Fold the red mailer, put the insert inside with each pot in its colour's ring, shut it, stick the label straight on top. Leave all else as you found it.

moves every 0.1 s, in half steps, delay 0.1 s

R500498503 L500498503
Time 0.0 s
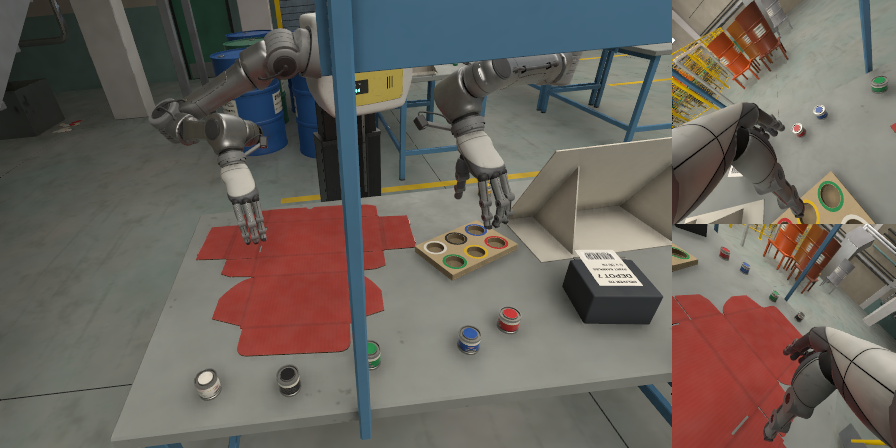C532 R443622452500600500532500405104t509490633i525612635m507613635r489613631e374581540 L564604424500600500468500595104t509510633i525388635m506387635r489387631e629550498

B497499499
B491496496
B481491492
B471486488
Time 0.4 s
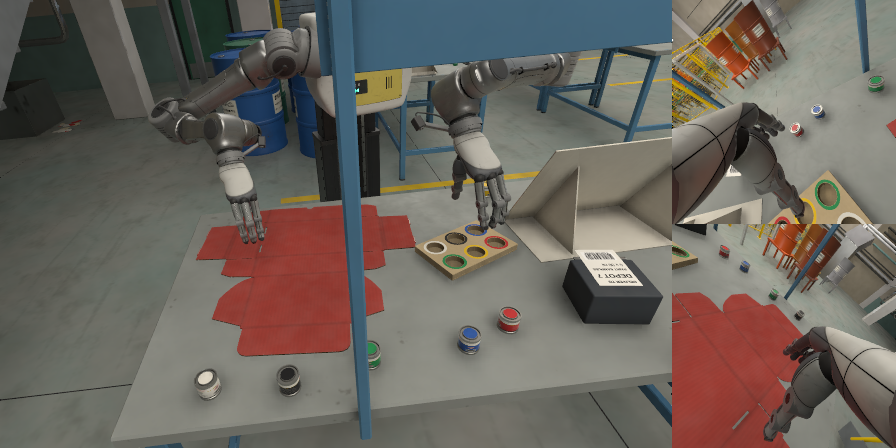C532 R441623454500600500532501405104t509490633i525612635m507613635r489613631e373581542 L562605425500600501468499595104t509510633i525388635m506387635r489387631e627550499

B463482484
B455479480
B449477478
B443474476
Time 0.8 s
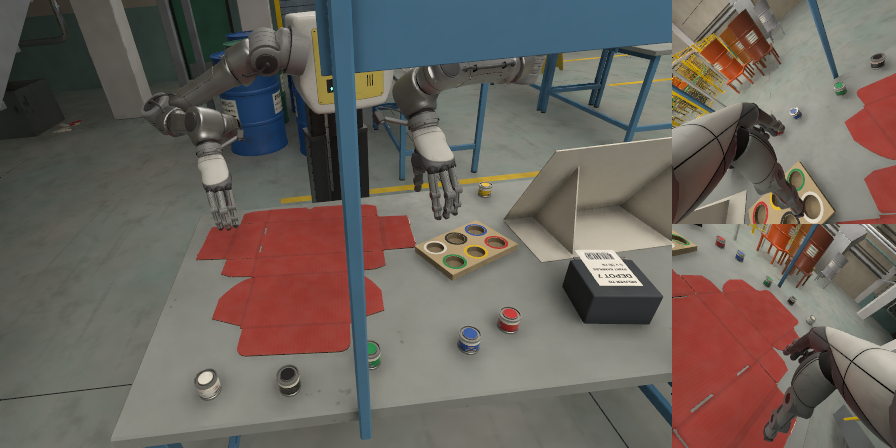C532 R421623472500600500527500404104t509490633i525612635m507613635r489613631e360581561 L540604437500600500473500596104t509510633i525388635m506387635r489387631e612550506

B440472474
B438472473
B436472472
B437472473
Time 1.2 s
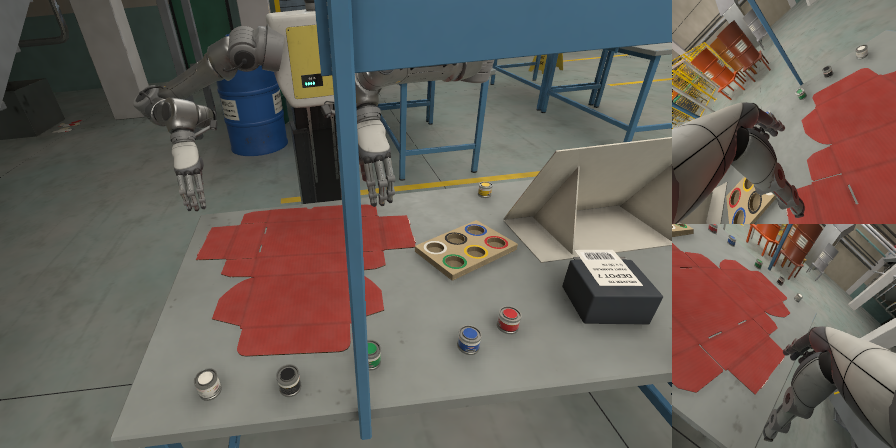C532 R394623500500600500519500402104t509490633i525612635m507613635r489613631e340581593 L510604456500600500481500598104t509510633i525388635m506387635r489387631e587550519

B440473474
B445474476
B451477478
R504498498 B457480481
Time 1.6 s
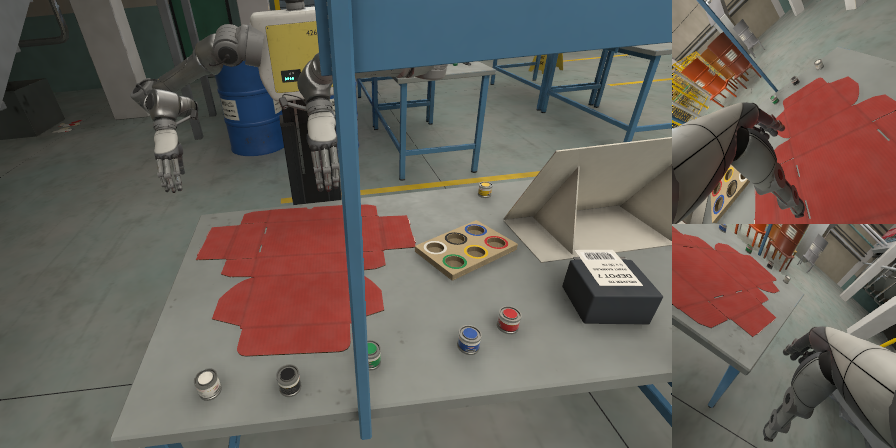C532 R370622530500600500512500401104t509490633i525612635m507613635r489613631e323581626 L482604477500600500488500599104t509510633i525388635m506387635r489387631e563550534

B465484485
B475488489
B484492493
hold
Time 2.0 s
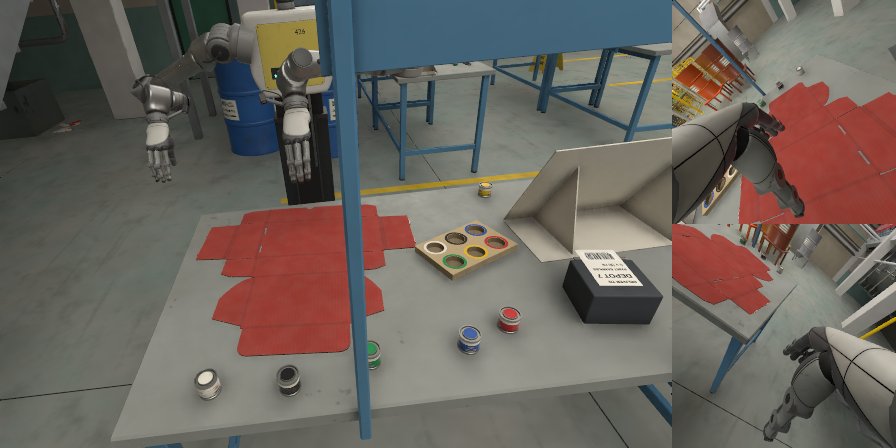C532 R358622547500600500508500400104t509490633i525612635m507613635r489613631e313581647 L468604489500600500492500600104t509510633i525388635m506387635r489387631e549551544

hold
hold
hold
L500494507
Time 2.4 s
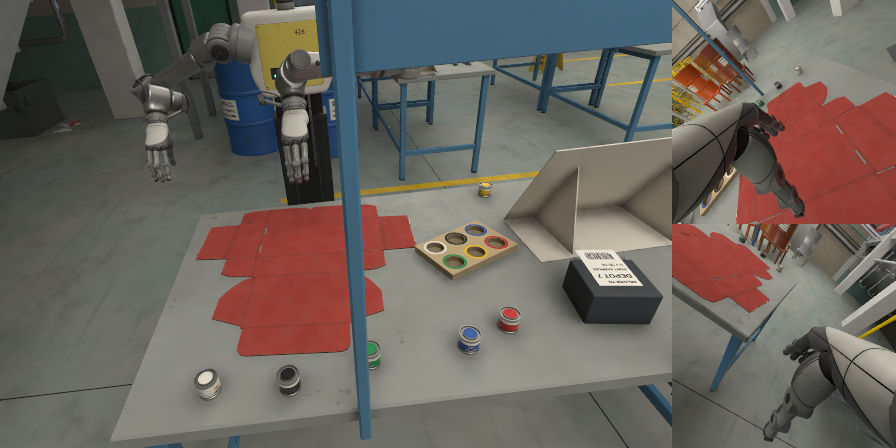C532 R357622546500600500508500400104t509490633i525612635m507613635r489613631e312581649 L467605489500600500492500600104t509510633i525388635m506387635r489387631e548551545

hold
hold
hold
hold
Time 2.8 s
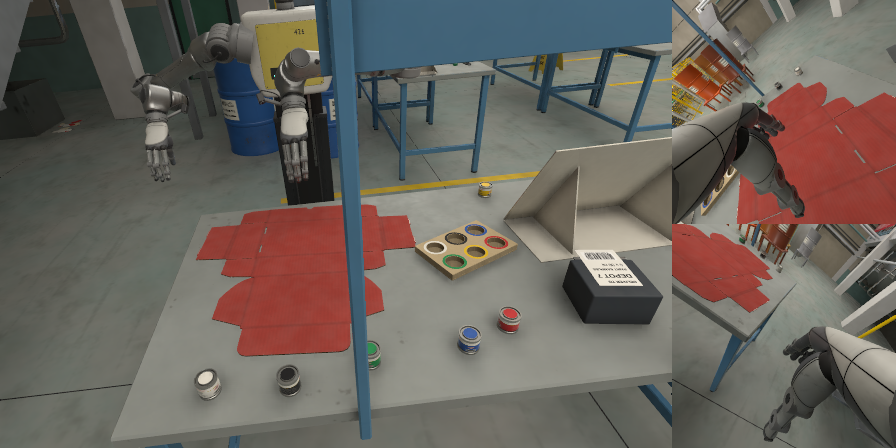C532 R357622547500600500508500400104t509490633i525612635m507613635r489613631e312581650 L467604490500600500492500600104t509510633i525388635m506387635r489387631e548550545

L501500506502500501500
L496502512504498505500
L489508519509496512500e502506501
L483514527514496518500e503510502
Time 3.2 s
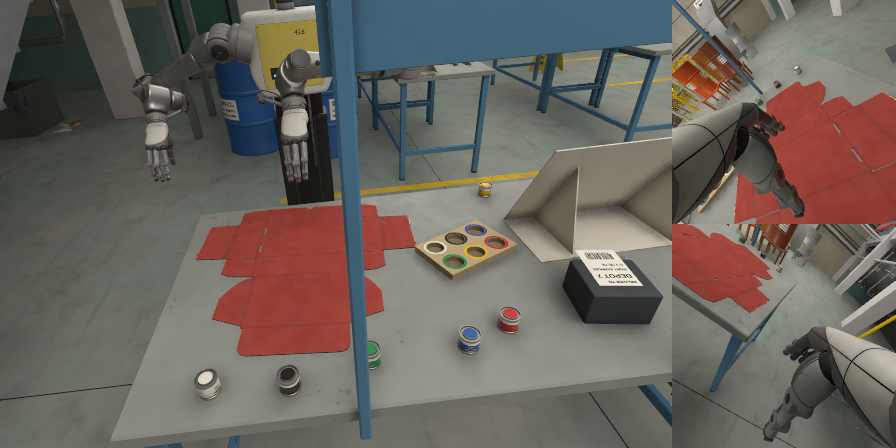C532 R357622547500600500508500400104t509490633i525612635m507613635r489613631e312581650 L466605491498600502491498600104t509510633i525388635m506387635r489387631e548551545

L477518535519494521500e505514504
L472518544524490528500e502520504
L466516552531486533500e504522505
L459512559536484539500e507526508
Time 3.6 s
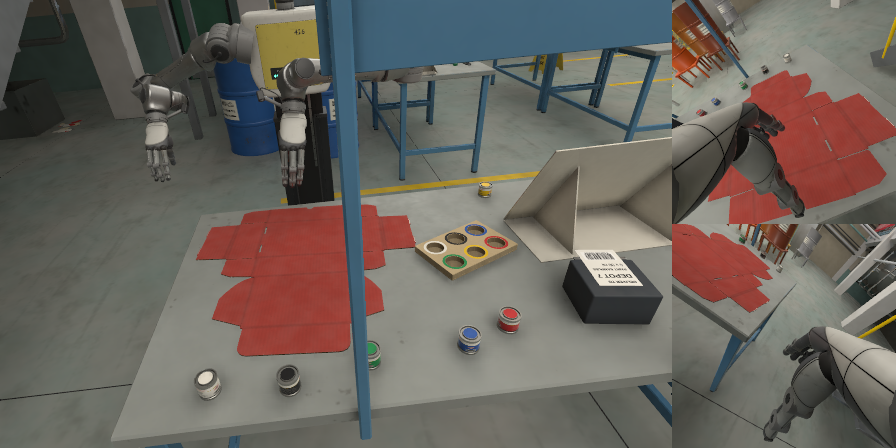C532 R357622547500600500508500400104t509490633i525612635m507613635r489613631e312581650 L460609499480596517487480597104t509510633i525388635m506387635r489387631e549553546

L454508563542480544500e508528509
L450500565548474546500e510530510
L448488564556468549500e509536512
L448474561561464552500e512538514
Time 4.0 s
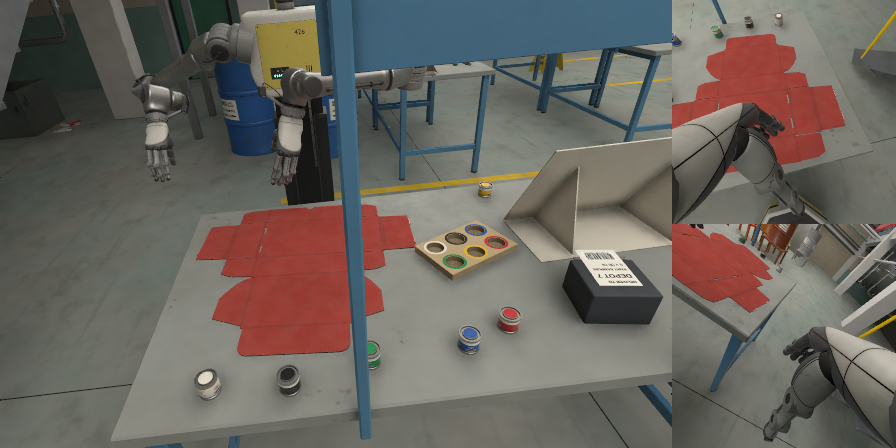C532 R357622547500600500508500400104t509490633i525612635m507613635r489613631e312581650 L448609513448576539483446583104t509510633i525388635m506387635r489387631e551559548

L450460550567460554500e514544518
L456448537575454553500e513546519
L463438520582450553500e513544519
L472432501588446552500e515546523
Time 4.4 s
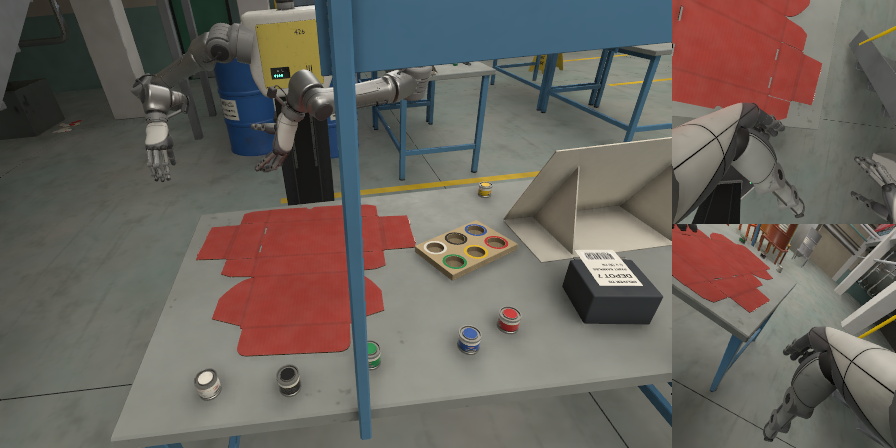C532 R357622547500600500508500400104t509490633i525612635m507613635r489613631e312581650 L436598523414527543491409540104t509510633i525388635m506387635r489387631e554567551

L487430478595444550500e514550525
L501424448598444552500e513548527
L514410413593440556500e512540524
L535398379588436560500e510532520
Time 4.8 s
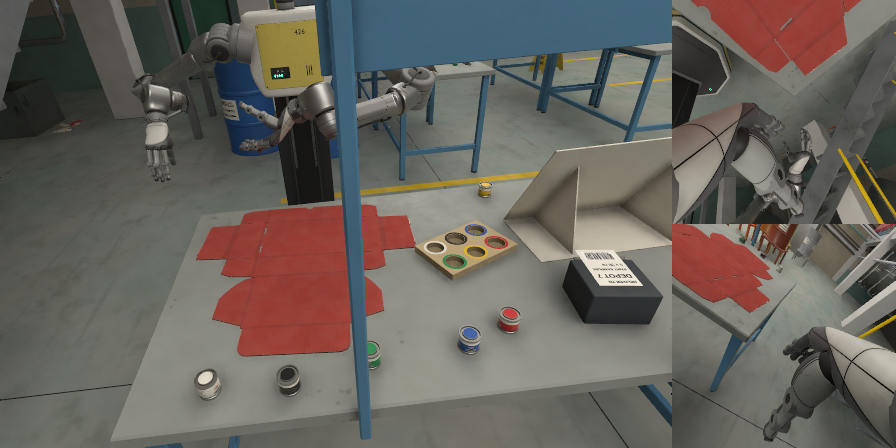C532 R357622547500600500508500400104t509490633i525612635m507613635r489613631e312581650 L432580514403475504523406475104t509510633i525388635m506387635r489387631e557575556

L558406354587432561500e511526518
L583430343588432560500e513522517
L603468343593434556500e511524518
L619506352597436554500e509526519
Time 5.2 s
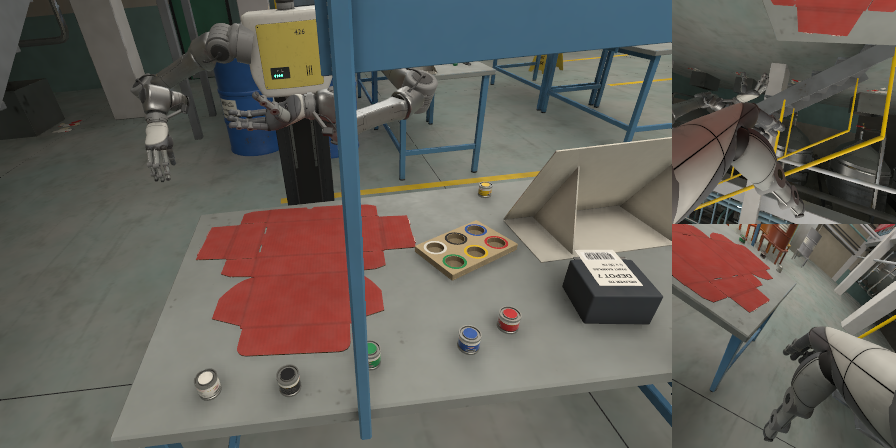C532 R357622547500600500508500400104t509490633i525612635m507613635r489613631e312581650 L446563480432459439573453450104t509510633i525388635m506387635r489387631e560579559

L624542368601440552500e509524519
L624576393602446550500e509524519
L614602420602450548500
L606620447601454545500e505522516
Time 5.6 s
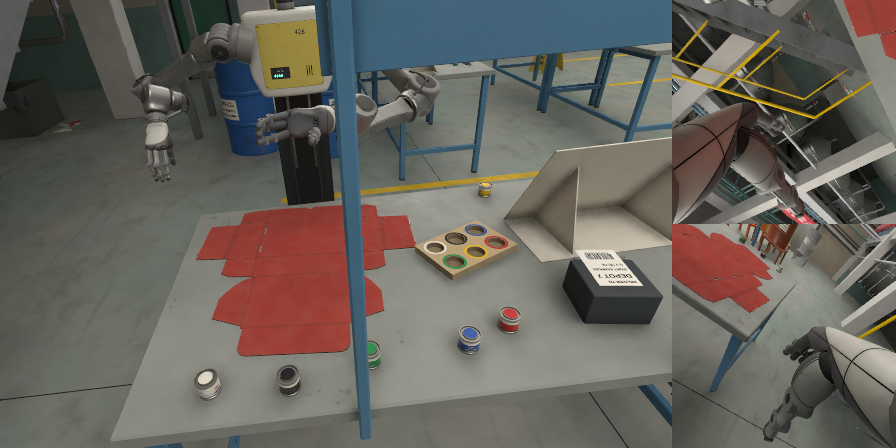C532 R357622547500600500508500400104t509490633i525612635m507613635r489613631e312581650 L473575451473504404595515474104t509510633i525388635m506387635r489387631e562582562

L605614465595454540500e503526517
L612578476577454530500e494536518
L618544485559456521500e487542518
L618532498550462517500e483542520
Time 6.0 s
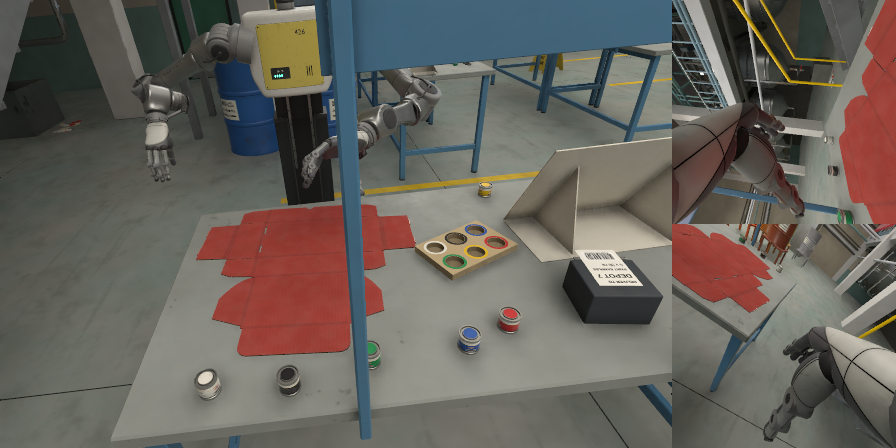C532 R357622547500600500508500400104t509490633i525612635m507613635r489613631e312581650 L497598444495557418588541524104t509510633i525388635m506387635r489387631e564587566

L613536511547468514500e481540519
L603542526547476514500e483536517
L590544536544482515500e484534518
L577542544539486514500e488528516
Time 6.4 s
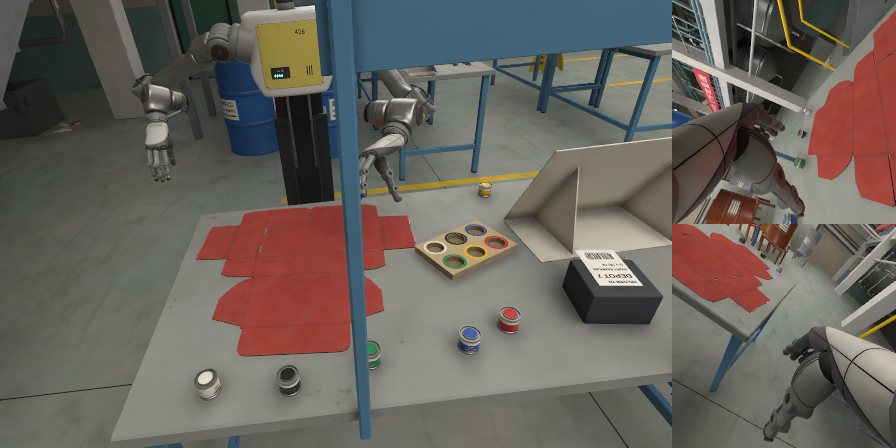C532 R357622547500600500508500400104t509490633i525612635m507613635r489613631e312581650 L519607448501581442575538554104t509510633i525388635m506387635r489387631e561595570

L567542547537488514500e491524516
L557536547532492514500e491522513
L548532546528496513500e492518511
L536526542523498512500e493514510
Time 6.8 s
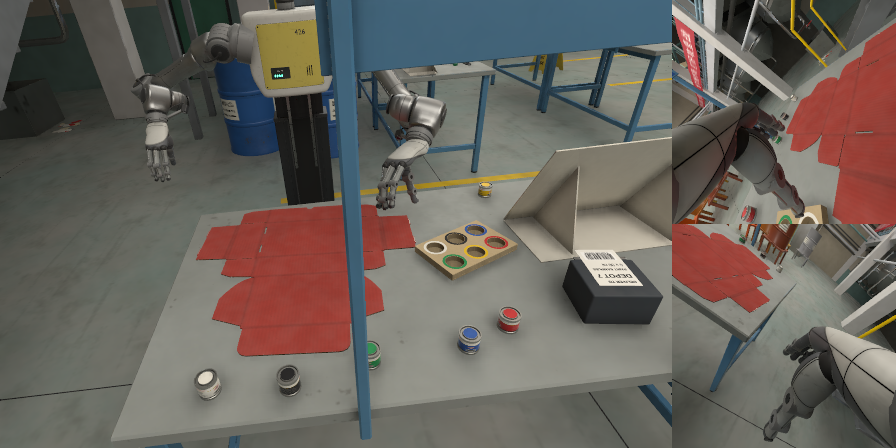C532 R357622547500600500508500400104t509490633i525612635m507613635r489613631e312581650 L532616458495593463568530567104t509510633i525388635m506387635r489387631e560601574

L528520536518498509500e492510507
L521514528514498508500e495508504
L516508519509500504500e496504502
L509504512
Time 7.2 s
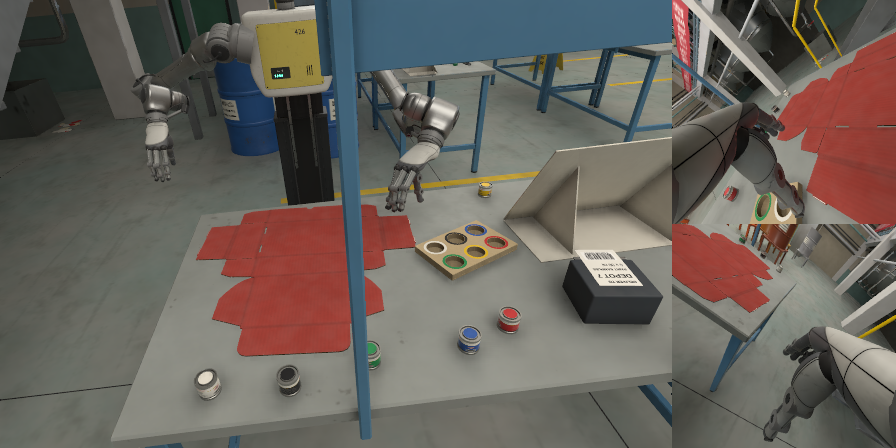C532 R357622547500600500508500400104t509490633i525612635m507613635r489613631e312581650 L537621465488596475565527571104t509510633i525388635m506387635r489387631e559604576

L504500505502500501500
hold
hold
hold
hold
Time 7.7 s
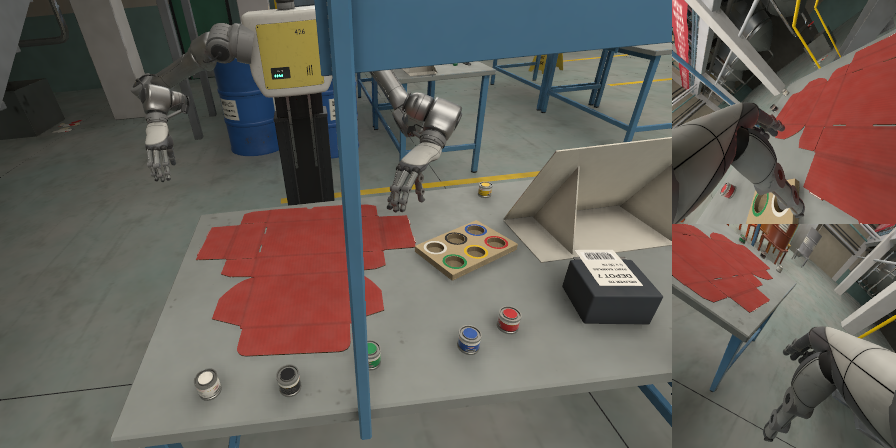C532 R357622547500600500508500400104t509490633i525612635m507613635r489613631e312581650 L538621466488596476565526572104t509510633i525388635m506387635r489387631e558604577

hold
L500496503
hold
hold
L502498504
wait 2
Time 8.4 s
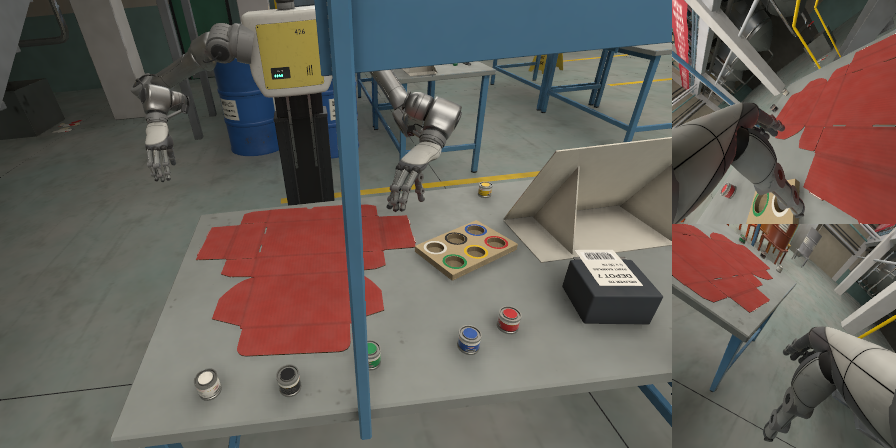C532 R357622547500600500508500400104t509490633i525612635m507613635r489613631e312581650 L538621466488596476565526572104t509510633i525388635m506387635r489387631e559604577

R501498498
R498500486497500500500e506518489
R495504469493502500500e514534478
R496510448490502500500e523554462
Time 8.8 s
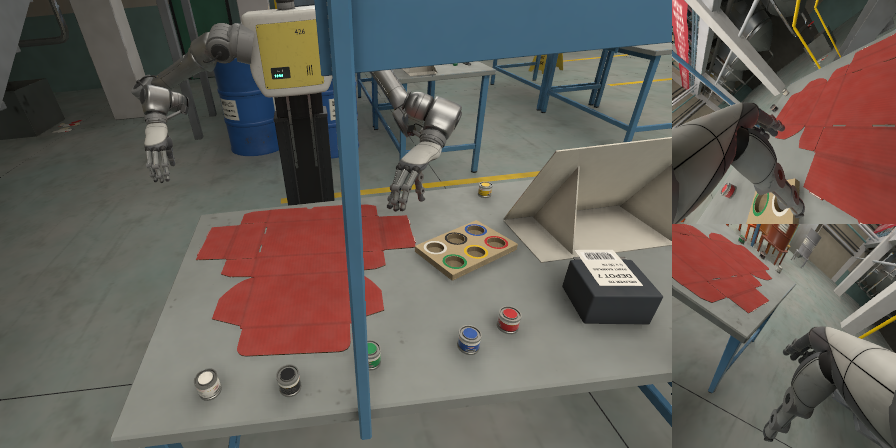C532 R357623545500600499508499400104t509490633i525612635m507613635r489613631e313582649 L538621466488596476565526572104t509510633i525388635m506387635r489387631e559604577

R499512427488500499500e532572449
R506516410487500498500e547586433
R520518395484498498500e559592417
R538518384486496499500e570590398
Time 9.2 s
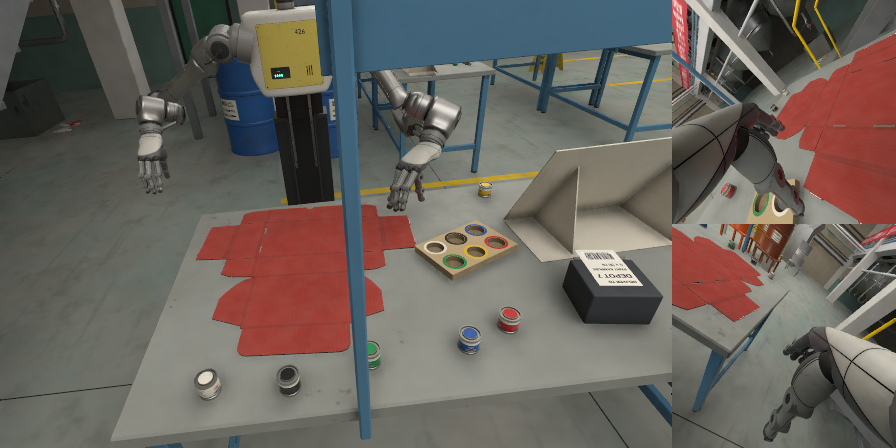C532 R357626527501600491507491401104t509490633i525612635m507613635r489613631e319596639 L538621466488596476565526572104t509510633i525388635m506387635r489387631e559604577

R559514377486492499500e584584383
R582506372486488499500e594572373 L502498501500500500500
R601498373487486501500e602558369
R616488379488482503500e607540368
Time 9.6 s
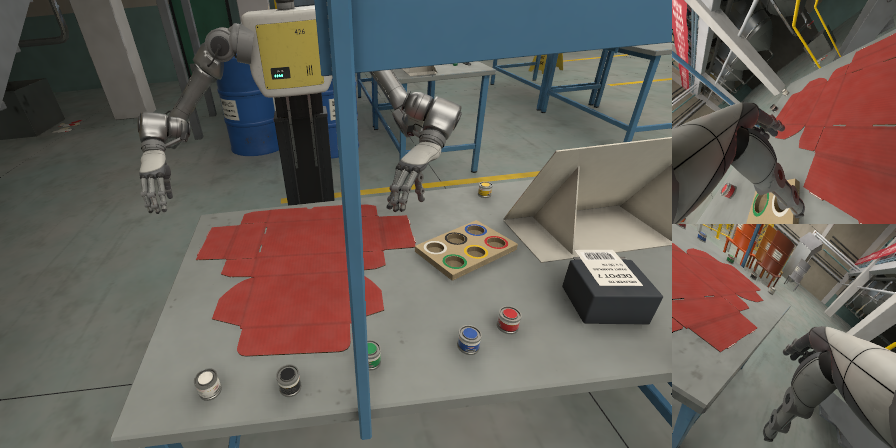C532 R370629500503598482514482403104t509490633i525612635m507613635r489613631e335613615 L537621466488596476565526572104t509510633i525388635m506387635r489387631e559604577

R624478393489480504500e606524379
R623470407489482504500e599510392
R611468427491484506500e586500410
R592472446491486506500e571496431
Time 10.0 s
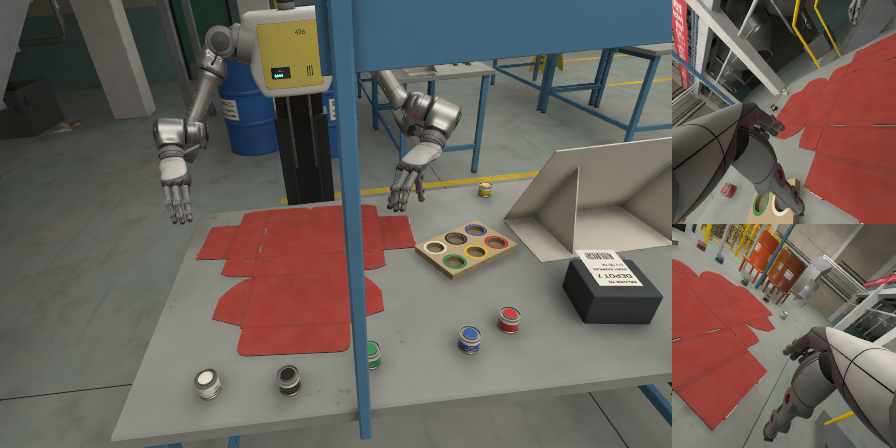C532 R395625477503597477527477407104t509490633i525612635m507613635r489613631e356619589 L538621466488596476565526572104t509510633i525388635m506387635r489387631e559604577

R565478466492490504500e550494455
R535486483496494502500e528496476
R514492495
hold
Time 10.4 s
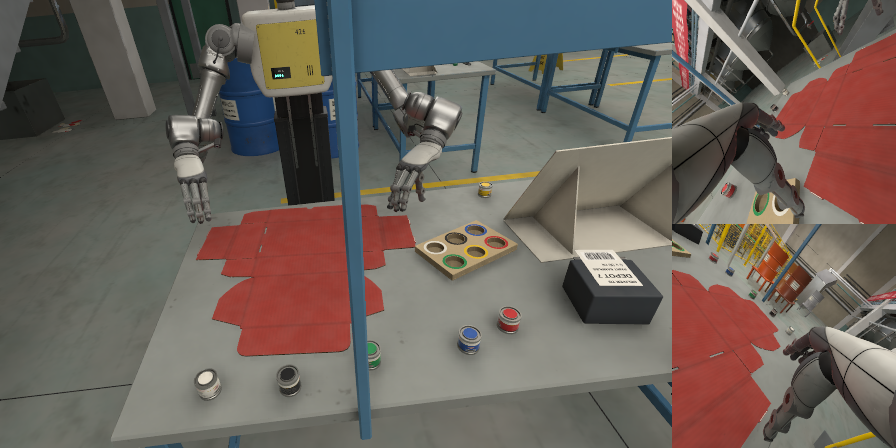C532 R407621470502597474534475409104t509490633i525612635m507613635r489613631e367617579 L538621466488596476565526572104t509510633i525388635m506387635r489387631e559604577

R499498502498500499500
hold
R500508500504500501500 L500508500502500497500
R500536490518500506500 L499536492514498488500
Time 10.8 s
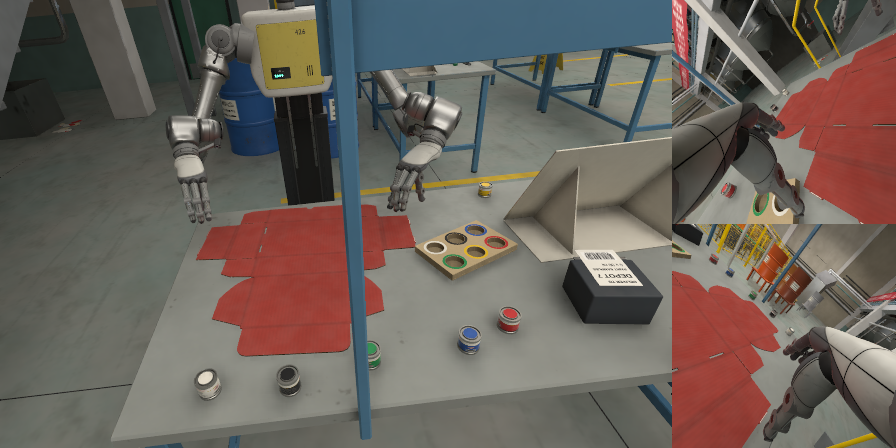C532 R407621470502596474534475410104t509490633i525612635m507613635r489613631e367618579 L538621466488596476565526572104t509510633i525388635m506387635r489387631e559605577

R501560478529502511500 L496562482525496479500
R503572472535502513500 L494572478531496475500
R503570475533502512500 L496570482528498476500
R502560484524502511500 L498560489520498480500
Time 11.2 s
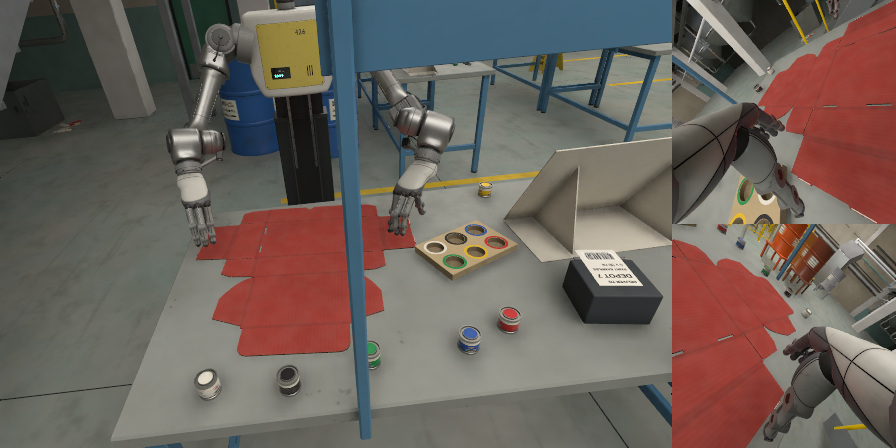C532 R407635466495600496534498406104t509490633i525612635m507613635r489613631e370613571 L538635462503600494565503576104t509510633i525388635m506387635r489387631e555600570

R502550494515502506500 L498550496512498487500
R500538500508500503500 L499540502
R500528503 L499528502
R500514503 L500514503
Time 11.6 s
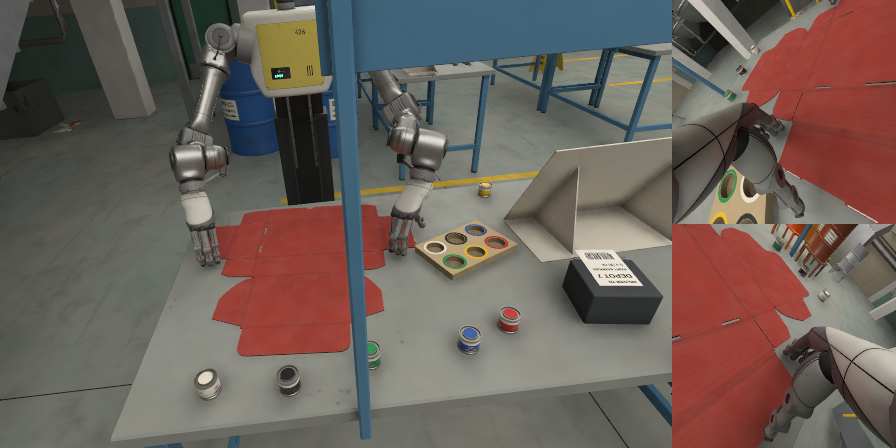C532 R407645465491599506534509406104t509490633i525612635m507612635r489613631e375611566 L538645461510599502565491576104t509510633i525388635m506387635r489387631e549596564

hold
L499506502501500498500
hold
hold
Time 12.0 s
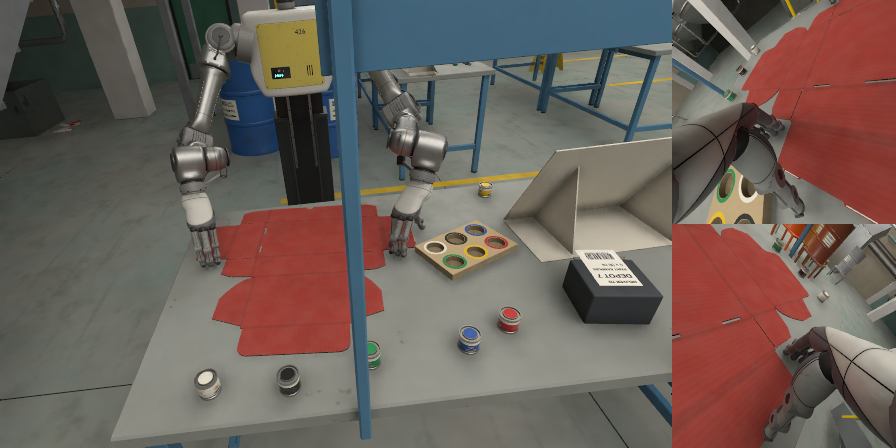C532 R407646465491599505534508406104t509490633i525612635m506612635r489613631e375611567 L538646461510599501565492576104t509510633i525388635m507388635r489387631e549596565

R499504514 L499502522
R500502530m501501501 L498500543503498500500
R498502543503498500500 L498500556m501501501
R496502549m502496502 L497500562503498500500m501502501
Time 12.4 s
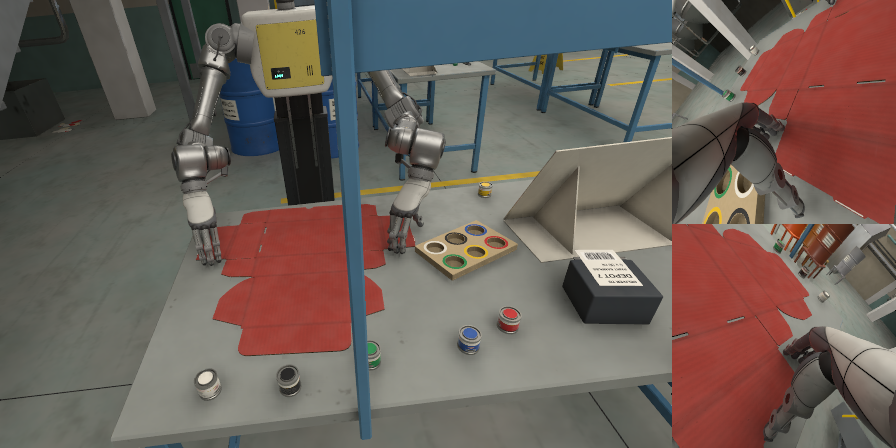C532 R407646468491599505534507406104t509490633i525613635m506617635r489613631e374613569 L538646466510599501564492577104t509510633i525387635m506386635r489387631e551600569

R496502549503496502500m501495502 L497500562503498500500
R494502548503496502500m500495501 L497502562503496500500
R494504548504496501500m500494501 L497502562m500502500
R496504549504496501500m500494501 L497502562503498500500m500502501
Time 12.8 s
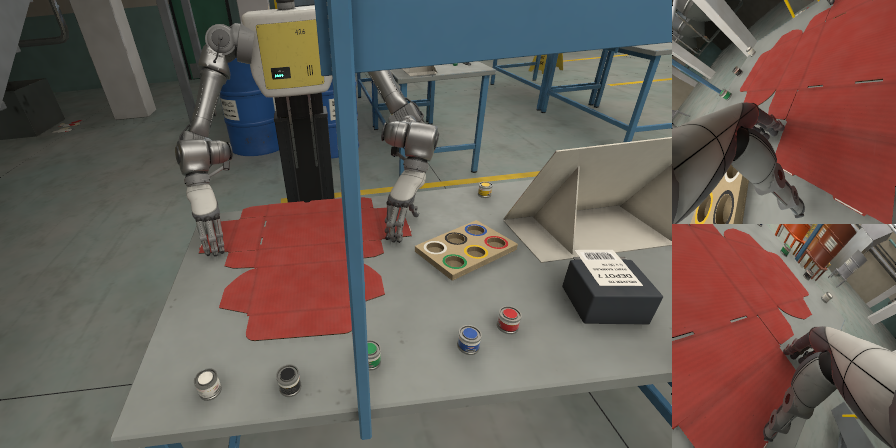C532 R407646478490599504536507407104t509490633i525613635m507615635r489613631e370617576 L537646479510599501562493578104t509510633i525387635m507386635r489387631e555609580

R496504549504496501500 L497502562503498500500
R496504549i500498501m500495501 L497502562503496500500i501502501
R496504549504496501500 L497502562
R496504549 L498502560504498498500m501503500
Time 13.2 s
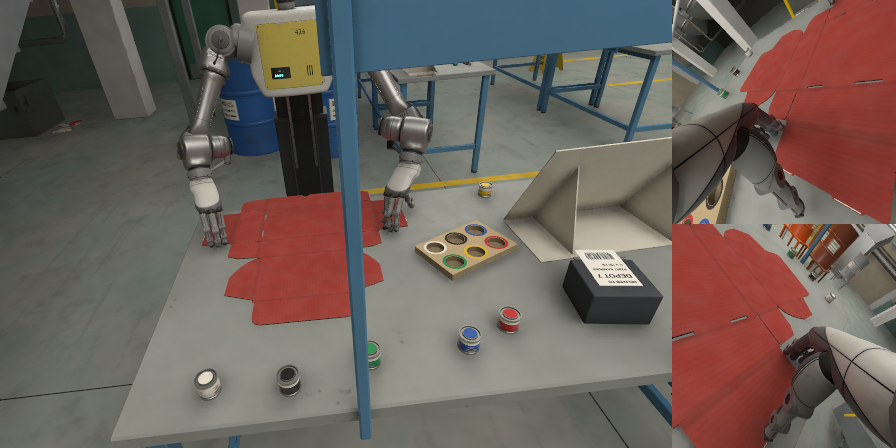C532 R406646487490599504538507408104t509490633i525613635m506613636r489613631e367620583 L536646491510599501560493580104t509510633i525387635m506387636r489387631e558615591

R494504548504496501500m501496500 L498502560504498498500e502522541
R494504548 L497502562503496500500i500501500
R494504548503496500500 L497502562
R496504546 L497502558503498500500m500499499
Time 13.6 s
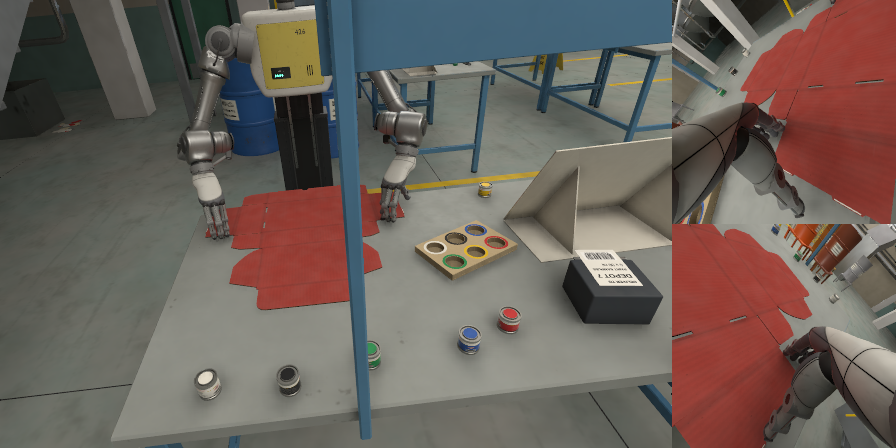C532 R405646497490599504540507409104t509490633i525611635m507611635r489613631e364623590 L535646503510599501558493581104t509510633i525389635m507389636r489387631e559621601

R497502530i501501500m500498501 L499502539i500498500
R499502514m500499501
Li501497499m499499500
L500502500503500500500
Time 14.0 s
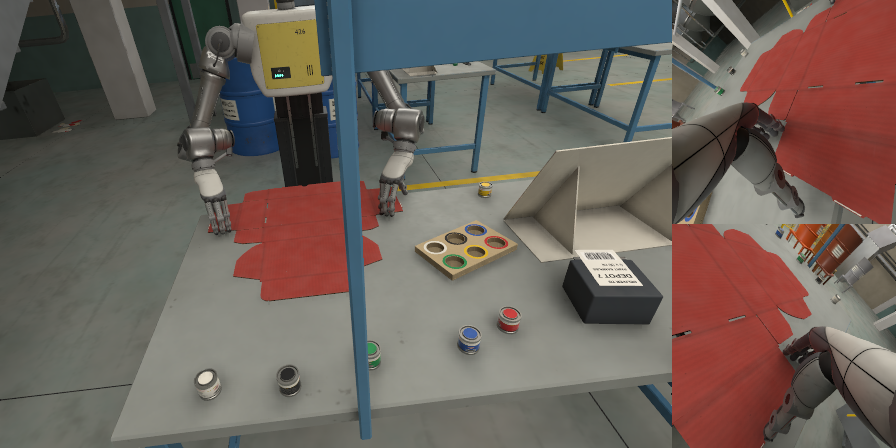C532 R405646502491600504541507409104t509490633i525612635m507611635r489613631e362624595 L535646510510599502558492581104t509510633i524388635m507388635r489387631e560623608

R500498503t501504500i499498500m500498500r500498500 L499496502t501496501i501504501m499503501r500502500
R506476505502498501500t501507501i499494501m500495500r500495500 L497472500500502500500t501493501i500508501m500506501r500505500
R516452509t501509501i500491501m500492500r500492500 L496450495496508505500t501491500i500511500m500510500r500508500
R528456516498496499500t502510500i500490500m500490500r500490500 L491454488492514511500t502490500i500510500m500510500r500510500
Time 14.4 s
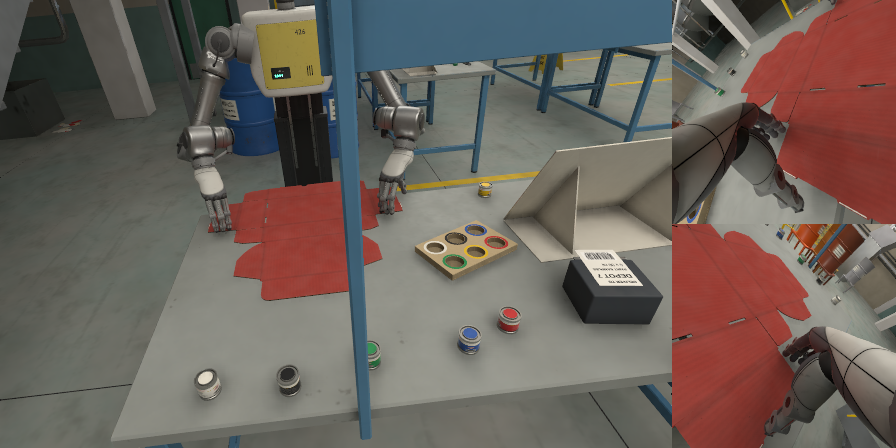C532 R406643502490599504542508410096t510495634i525608636m507608635r489609631e362624594 L535642509510599502559493581095t510504634i525394636m506392636r489390631e561622607

R541482522500494497500t502511500i500490500m500490500r500489500 L487474483489520514500t502490500i500510500m500511500r500511500
R547496524498494496500t502510500i500491500m500489500r500489500 L484486478487524518500t502490500i500506500m500511500r500511500
R548500523497494498500t501509500i500490500m500489500r500490500 L483490475486526519500t501495500i500505500m500505500r500505500
R547500524497494498500t502510500i500490500m500489500r500490500 L485492477484524518500t501496500i500505500m500504500r500505500
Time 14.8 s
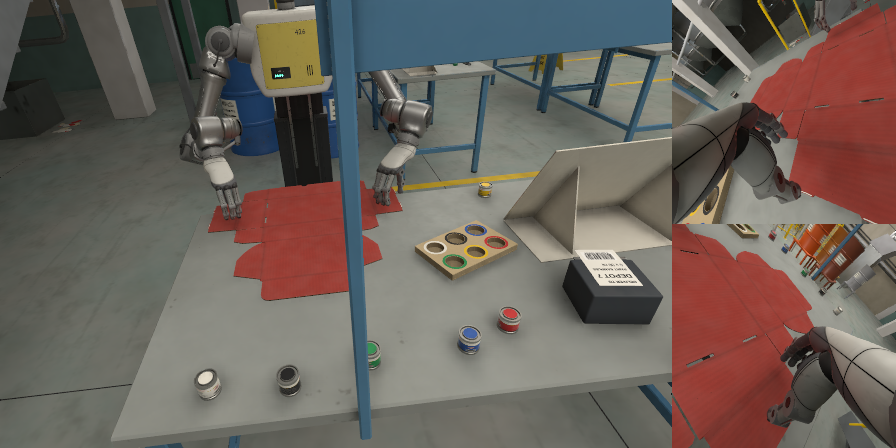C532 R415639506492600502545505411070t512508634i525595636m506594636r489596631e364624593 L531637504498600493571506571070t512492634i525405635m506406635r489404631e563620604

R547500524497494498500t502510500i500490500m500489500r500489500 L484492478485524517500t500496500i500503500r500504500
R547500524495494496500t501509500i500495500m500495500r500490500 L484492478485524517500t501486499i499507500m500505499
R545498523496494495500t500502500i500495500m500495500r500495500 L484494478486524519500t500499500i500501500m500501500
R547500524498494496500t500502500i500496500r500497500 L484494478486524519500
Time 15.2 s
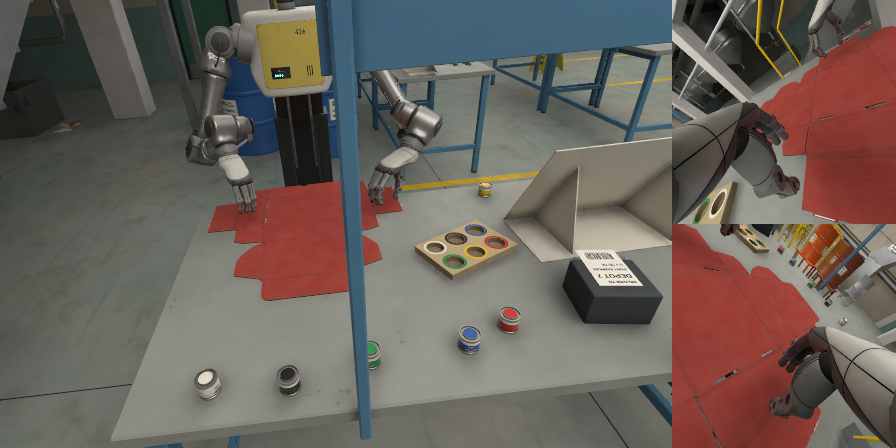C532 R425639511494600499549502413048t513520634i525584636m506583636r489583631e369627595 L527636499484597484580522555056t513483634i524411635m506410635r489408631e564618601

R547500524497494498500t500502499i500496499 L485494477487524518500t499507500e488490469
R547500524497494498500t501513498i499492499m500495499 L483492475485524517500
R547500524498494496500t500501500i500499500m500499500 L483492475485524517500
R545500523497494498500 L482494477487526518500
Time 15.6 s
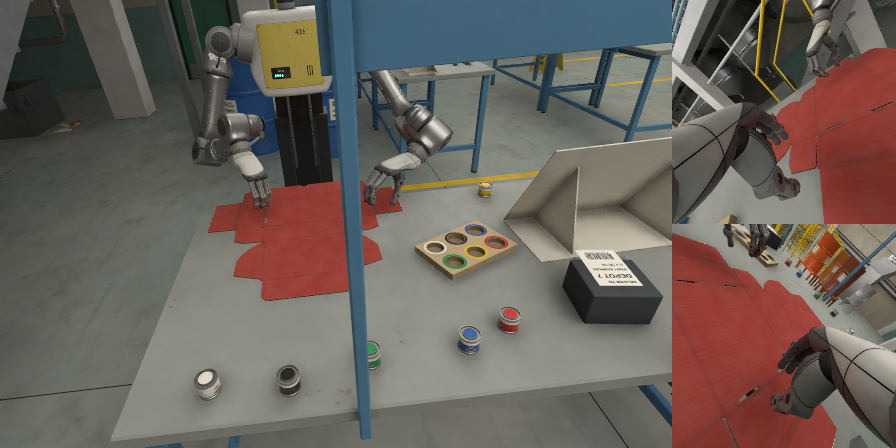C532 R435639515496600497553499415036t515526633i524577635m506579635r489581631e373629597 L523635493468592479585538537064t512489634i525410635m506409636r489409631e562616596

R547500524495494496500m500502500 L482496477487524518500
R545500523495494496500 L485504479487520515500
R544500525498494496500i500501500 L487518483489518512500
R545500526498492496500 L492532491494510508500
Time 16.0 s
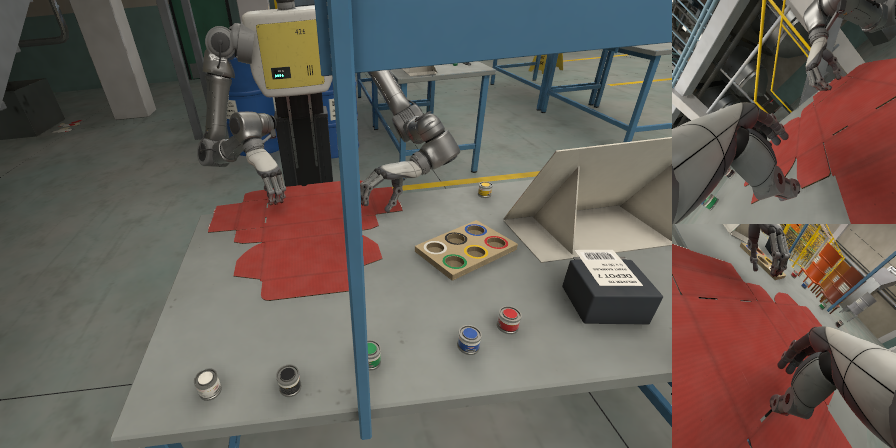C532 R445640520498600493557496418042t514521634i525580636m506580635r489581631e378631599 L520635488453585477584551518064t512490634i525410635m506409636r489409631e559613588

R543502522495494496500 L497538498
R533514519492496497500 L500526503
R521528515487498498500
R507540510485498497500
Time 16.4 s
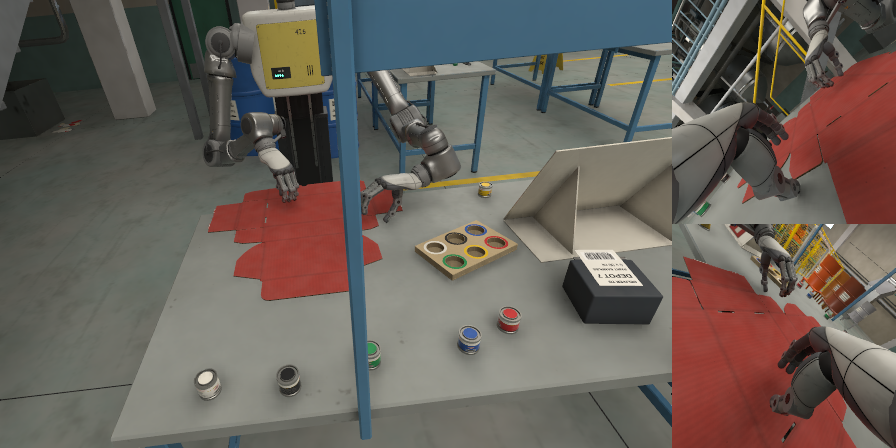C532 R454642524500599489560491420043t514521634i525580636m506580635r489581631e382633602 L519641487450584477583554515064t512490634i525410635m506409636r489409631e557612585

R501540506487498498500
R498526503491500498500
hold
L498500499
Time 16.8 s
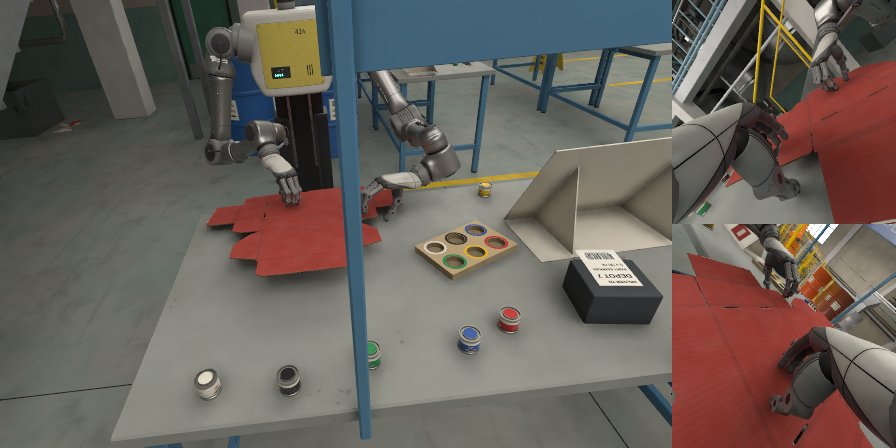C532 R454646524502598481560483422043t514521634i525580635m506580635r489581631e381635609 L519641488451584477583553515064t512490634i525410635m506409636r489409631e557612585

R498516499502500501500
Rt500500501
hold
Rm500501501 L497498500
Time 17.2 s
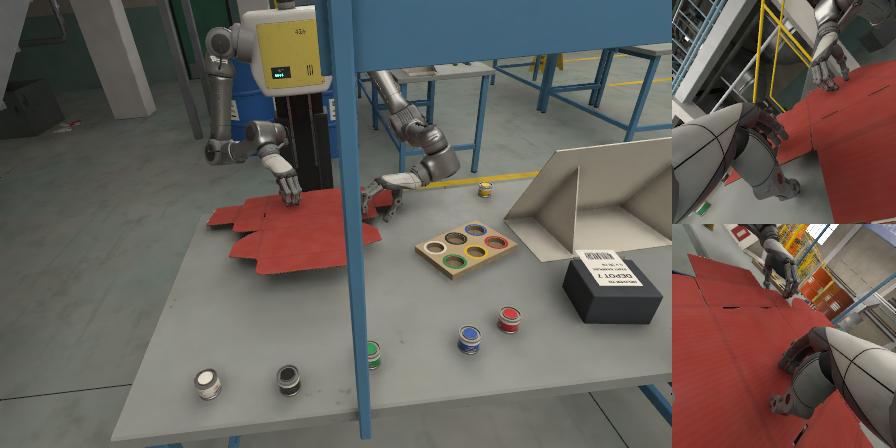C532 R455646524502598481560483422043t514521634i524580635m506580635r489581631e381635609 L519641487451584477583553515064t512490634i525410635m506409636r489409631e557612585

L497498498
Rt500501500i501501500
hold
hold
Ri501501501 L480498500
